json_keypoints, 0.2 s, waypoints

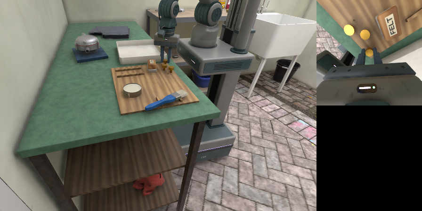R 324 134 861, 0 -1 -100, 87 -50 1, 22. Base. Camera 577 917 1195, -22 -77 -60, -97 25 3
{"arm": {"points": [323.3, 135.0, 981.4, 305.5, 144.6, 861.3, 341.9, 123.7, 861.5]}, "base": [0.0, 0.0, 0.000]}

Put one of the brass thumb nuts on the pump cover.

{"arm": {"points": [324.4, 133.5, 998.0, 316.6, 137.9, 878.0, 334.0, 128.1, 878.1]}}
